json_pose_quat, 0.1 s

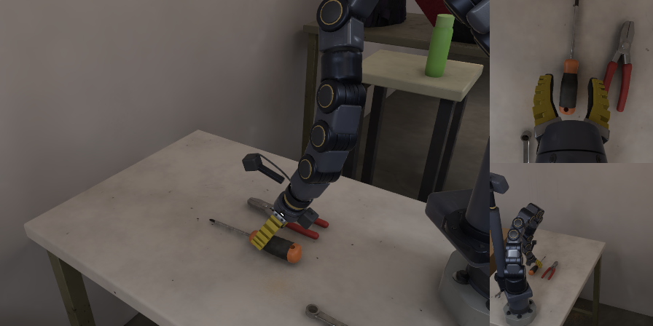R 182 316 45, 34 33 -88, 71 -71 0, 52. Camera -398 450 526, 86 -13 -50, -16 -99 -1
{"arm": {"position": [0.182, 0.316, 0.045], "rotation": [0.091, -0.896, -0.372, -0.225], "gripper": 0.052}}

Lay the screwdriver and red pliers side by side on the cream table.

{"arm": {"position": [0.182, 0.316, 0.075], "rotation": [0.091, -0.896, -0.371, -0.225], "gripper": 0.085}}
